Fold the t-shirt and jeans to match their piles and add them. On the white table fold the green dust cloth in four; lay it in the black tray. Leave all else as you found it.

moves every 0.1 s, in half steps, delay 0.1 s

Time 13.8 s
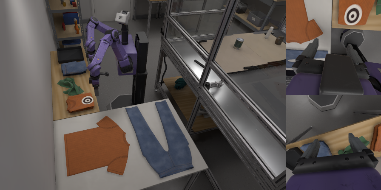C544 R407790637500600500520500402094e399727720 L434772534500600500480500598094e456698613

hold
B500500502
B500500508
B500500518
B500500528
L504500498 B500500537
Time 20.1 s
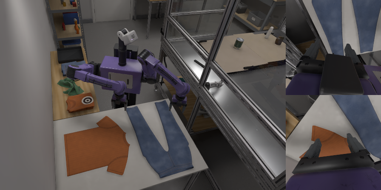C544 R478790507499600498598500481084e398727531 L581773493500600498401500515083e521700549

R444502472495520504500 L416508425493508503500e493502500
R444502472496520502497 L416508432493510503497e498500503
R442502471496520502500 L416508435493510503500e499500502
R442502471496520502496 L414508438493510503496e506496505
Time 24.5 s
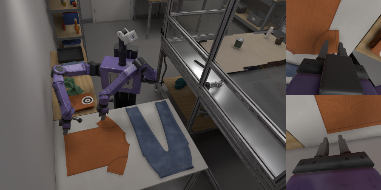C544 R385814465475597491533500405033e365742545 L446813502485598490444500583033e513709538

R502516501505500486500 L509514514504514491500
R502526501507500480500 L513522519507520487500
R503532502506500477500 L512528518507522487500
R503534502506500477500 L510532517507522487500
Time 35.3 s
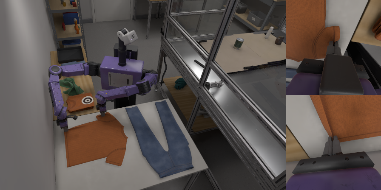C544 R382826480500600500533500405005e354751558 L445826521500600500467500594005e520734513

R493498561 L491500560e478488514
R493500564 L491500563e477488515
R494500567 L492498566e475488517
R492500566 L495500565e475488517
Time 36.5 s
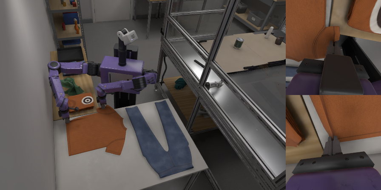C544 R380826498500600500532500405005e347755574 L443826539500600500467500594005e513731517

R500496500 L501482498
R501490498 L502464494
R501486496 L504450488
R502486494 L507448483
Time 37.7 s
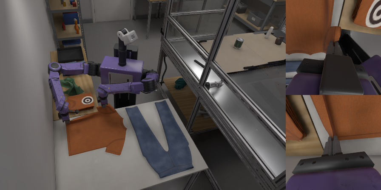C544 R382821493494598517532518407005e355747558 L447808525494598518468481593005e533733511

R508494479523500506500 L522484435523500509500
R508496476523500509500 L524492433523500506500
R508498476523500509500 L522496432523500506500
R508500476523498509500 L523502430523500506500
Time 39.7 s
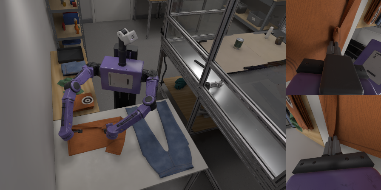C544 R386824480477571567523571433005e395755522 L461824487477570567477429567004e535766504

hold
hold
hold
R502500497500500500517 L502500497500500500518
R502500494 L502500494e497510500
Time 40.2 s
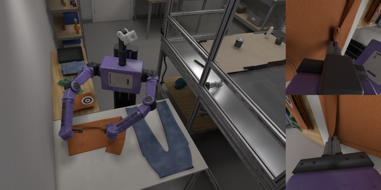C544 R386824480477571567523571433005e395755522 L461824487477571567477429567004e535766504

R502500494 L502500494
R502498494500500500494 L502500494500500500495
R504496481 L507496480
R510490465500500500510 L514490463500500500510
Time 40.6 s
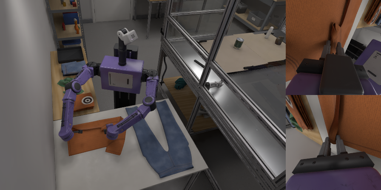C544 R387824479477571567523571433016e397756521 L461824486477571567477429567017e534768504

R516486450494500498500 L519486450494500498500
R523484445487498498504e566546484 L520484445488500496500
R523480445476498495500e542514493 L519480447477500494500
R520476445469496495500e517474500 L517476453470500491504
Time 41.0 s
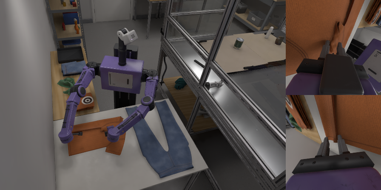C544 R389822471478573564524568431029e407764518 L464822477478573564476432569027e531766504

R518474448463498493500e485438507 L516474455464500489500
R515474452461498492504 L514474456462500487503
R516474457460498491500 L514474461463500486500
R515472462463496490500 L513472465465500487500
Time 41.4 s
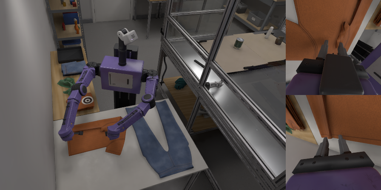C544 R392818463480586548528552419033e404753520 L467818470483586548472449581034e533759504

R513478472473498493500 L509478477474500491500
hold
R504496495494500498500
hold
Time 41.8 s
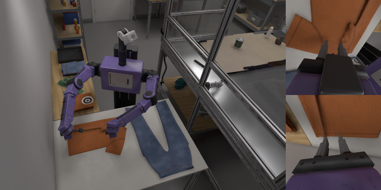C544 R394815459483592534530538413033e400747522 L468814466488593536470462588034e535754504

R497500500 L498500499
hold
R499500502 L499500502
hold
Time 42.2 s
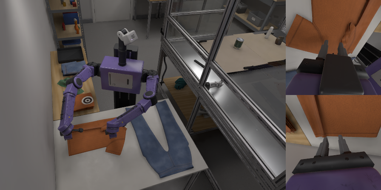C544 R394815459483593533530537412033e399746522 L468815466488593536470462588034e535754504

hold
R502500494497500500500 L496500526491500496494
R504502488496498499500 L490502552480500493489
R506502485493496500500 L486502574471500489500
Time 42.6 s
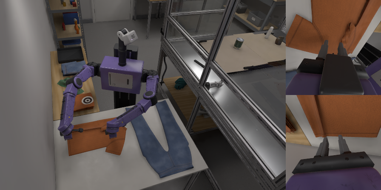C544 R394815459483593533530537412033e399746522 L468815466488593535470463588029e535754504

R507502483491496499500 L485504578470500491494e537452510
R508502481491496499500 L488506575470500491500e526456512
R507502480491496499500 L486508571470500491495e513460512
R507502480492496497500 L485512568470500491500e501458513
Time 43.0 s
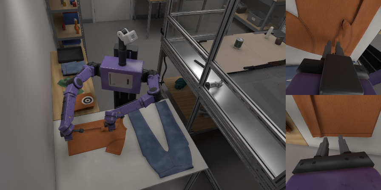C544 R395815455483594528533532411033e400747522 L465816480494599516468483593012e543744507

R506502482491496499500 L484514567471500489497e488460513
R505502484491496499500 L484522570480500493500
R507504483491496499500 L484530567
R506502482491496499500 L489542546
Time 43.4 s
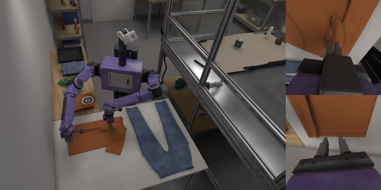C544 R396816452483596523535528411033e400748522 L462819492500600501467499594009e540738508

R507502480491496499500 L497550518500500500500
R506502482491496499500 L506540485
R506504482492496497500 L513522465500500500503e506522492
R505504484492496497500 L516506450500500500503e510520493
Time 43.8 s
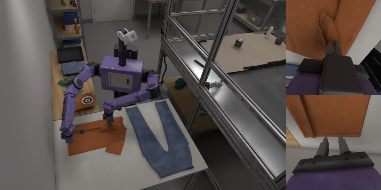C544 R397816449484597518538523410033e400748522 L462826495500600500467500594009e539741507

R506502482491496499500 L519500447500500500497e512518494
R507502483491496499500 L518500444e511514495
R507502483491496499500 L519500447e511514495
R507502483491496499500 L519500447e508514496
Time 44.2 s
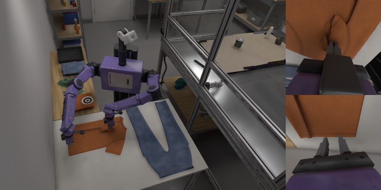C544 R398817446485598513540518410033e401748521 L465826486500600501467499594006e541744507

R506502482491496499500 L520500445e508516496
R506502482491496499500 L520500445
R506502482491496499500 L518498444500500500508
R506502482491496499500 L518486441
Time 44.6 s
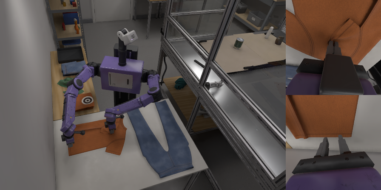C544 R399817443485599508542514410033e401749521 L468826476500600501467499594006e542746506

R506502482491496499500 L517474436498500499514
R506502482491496499500 L517468428
R508502481491496499500 L520470425498500499505
R508504481491496499500 L522478425e489520495
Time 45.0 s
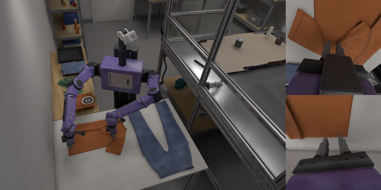C544 R400817440486599503544509411033e401749521 L471822465500600500467500594026e541747506

R508504481492496497500 L522484425500500500504e486524495
R506504482492496497500 L524488423
R506502482493496500500 L524490423499500502504
R506502482491496499500 L523492420
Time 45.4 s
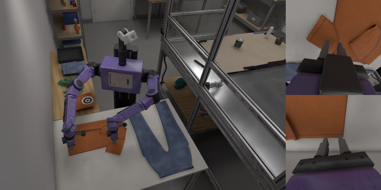C544 R402818437487599498546505411033e401750521 L475820454500600501467499594030e539750505

R505502484493496500500 L522494425
L517498446
R499500494497498500500
hold
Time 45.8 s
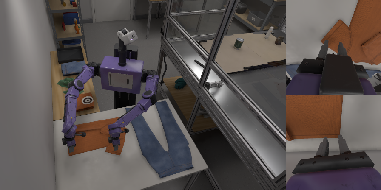C544 R402819435488599494548501412033e402751521 L478819442500600501467499594034e533754505

L500498500
hold
hold
hold
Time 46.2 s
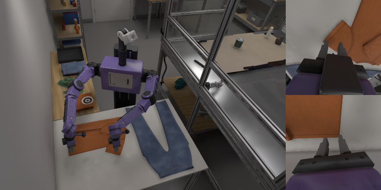C544 R402818434488599493549500413033e401751521 L479819441500600500467500594034e532754505

R500510503500504497500 L503510500
R502520504501506496497 L507518500500500500497
R501530506502510494500 L510528500
R500532503504510495500 L508530499
R500530503504510495500 L508532499
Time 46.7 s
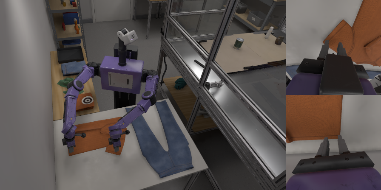C544 R402821435489599494546500411030e401752521 L479821441500600500467500594031e533755504

R502530501504508495500 L506532499
R500530503501506496500 L503532500
R500528500 L500530500
R497520500 L500522500
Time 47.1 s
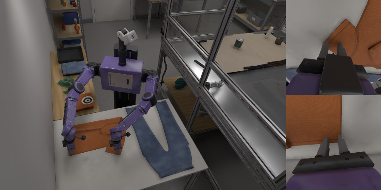C544 R403827435492600496541500409030e402757520 L481827440500600500467500594031e533758504

hold
R500502500500500500497 L502504501500500500497
R500504500502500501496
R501504498502500501490
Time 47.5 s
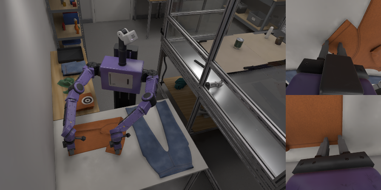C544 R402828435492600496541499409030e402758520 L480829440500600500467500594028e533758504

R500504500500500500509
R500504500500500500500
hold
R501502498 L500504500501500498503
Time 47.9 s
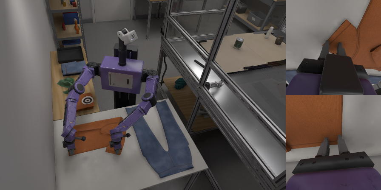C544 R402828435492600496541500409029e402758520 L480829440500600500467500594028e533758504

hold
hold
L502504501500500500497
hold
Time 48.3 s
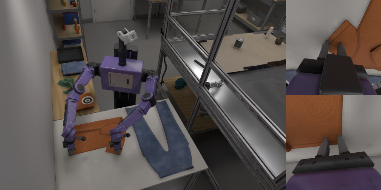C544 R402828435492600496541500409029e402758519 L480829440500600500467500594031e533758504

hold
L501504498
hold
hold
R500504500500500500494 L502504501500500500497
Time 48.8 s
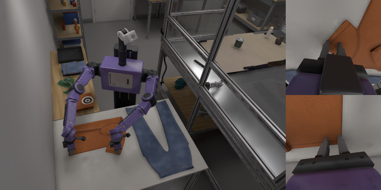C544 R402828435492600497541500409029e402758519 L480829440500600500467500594028e533758504

R499504502500500500490 L500504503500500500490e507508497
R498502503 L499504504e507508497
R496502505500500500494 L498504506501500498496e503506500
R497504508 L497504508
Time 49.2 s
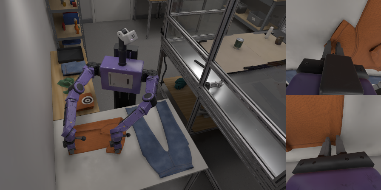C544 R402828436492600496541500409014e402758520 L481829441500600500467500594014e534759504

R495504506500500500495 L495504506501500498495
R495504506 L495504506
R496504505500500500497 L495504506502500501497
R496504505 L497504508
